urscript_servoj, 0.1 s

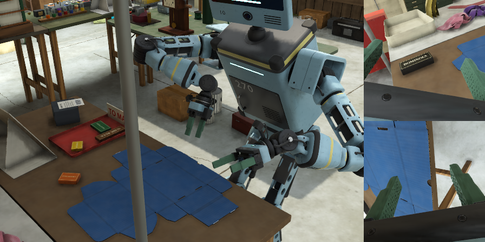R joints 125 27 -114 143 -134 82 24, 377 -78 86, 52 12 -85, -83 -14 -53, 68. L joints 47 56 -17 121 22 -35 13, 606 316 238, 96 -25 -11, -27 -85 -45, 110. Torso joints 402. Base. Camera 1366 1024 956, -57 -67 -48, -76 65 -2
servoj([2.1759, 0.4628, -1.9889, 2.4917, -2.3417, 1.4312, 0.4131]) # right
rq_move(96) # right
servoj([0.8273, 0.9815, -0.3008, 2.1131, 0.3886, -0.6146, 0.2253]) # left
rq_move(0) # left
set_torso([0.402])
set_base([0.000, 0.000, 0.0000])

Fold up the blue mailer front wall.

servoj([2.0023, 0.3924, -2.1139, 2.4634, -2.6543, 1.5997, 0.6322]) # right
servoj([0.9565, 0.9576, -0.4525, 2.0981, 0.5444, -0.7273, 0.1925]) # left
rq_move(93) # left
set_base([0.000, 0.000, -0.0001])
